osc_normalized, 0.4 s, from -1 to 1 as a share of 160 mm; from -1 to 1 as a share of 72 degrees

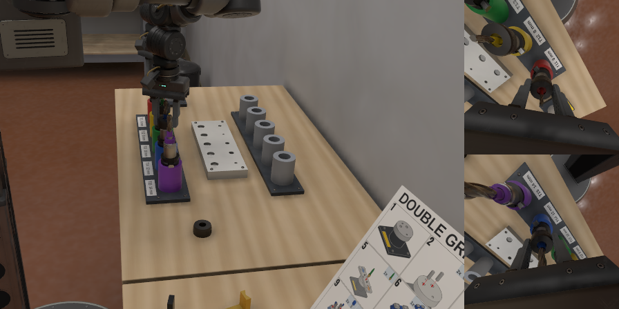R 343 5 152, 0 0 -100, -85 53 0, 40. L 386 301 153, 0 0 -100, -53 85 0, 41. Base. Camera 42 -1226 738, 33 82 -47, 94 -34 6

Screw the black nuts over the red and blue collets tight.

[0.000, 0.000, 0.000, 0.001, 0.000, -0.002, 0.09, 0.000, 0.000, 0.000, -0.001, 0.000, -0.003, -0.01, 0.000, 0.000, 0.000]
